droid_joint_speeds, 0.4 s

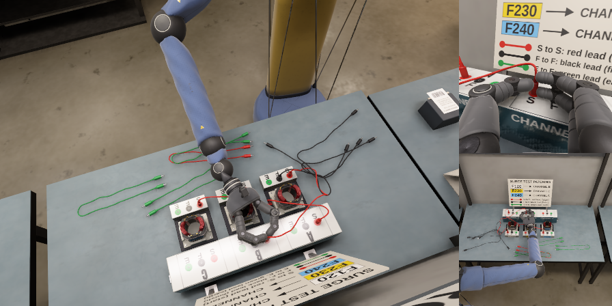R joints 45 53 -73 72 22 12 159, 1033 -448 119, 91 41 -5, 41 -91 3, 3, tips 0 -14 159, 15 9 160, -15 13 160. Torso joints 861. Base. Camera 1185 -543 992, -46 2 -89, 14 99 -5

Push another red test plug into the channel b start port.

[0.00, 0.00, 0.00, 0.00, 0.00, 0.00, 0.00, 0.86, 0.000, -0.022, 0.005, 0.000, 0.021, 0.004, 0.000, 0.027, 0.005, 0.000, 0.000, 0.000, 0.000]
